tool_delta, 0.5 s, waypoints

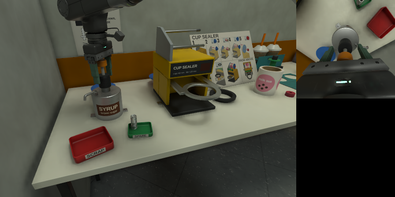R -171 206 561, 0 100 0, -29 0 -96, 78. Camera 372, -1 48 88, 100 2 0

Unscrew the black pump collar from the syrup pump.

R501500505500500505457
